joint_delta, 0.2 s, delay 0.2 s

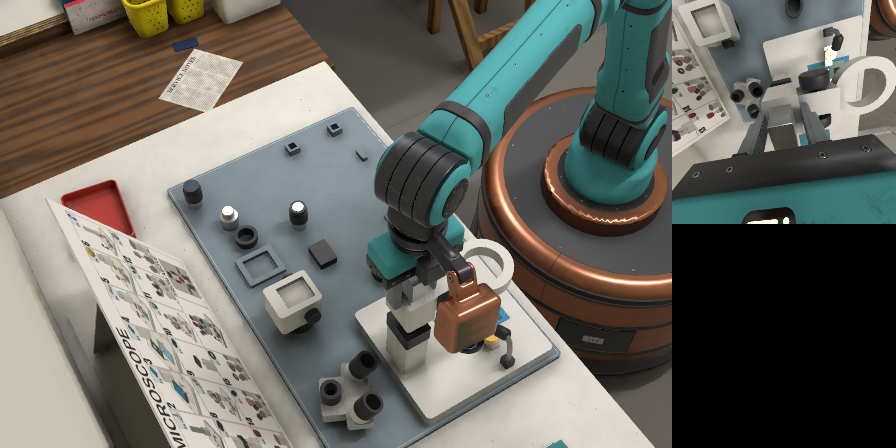R joints -20 16 77 0 87 -69, 772 262 207, 0 0 -100, -100 2 0, 44. Camera 1164 743 1183, -30 -51 -80, -85 53 -2

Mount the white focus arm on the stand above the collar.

R501502518501485498490
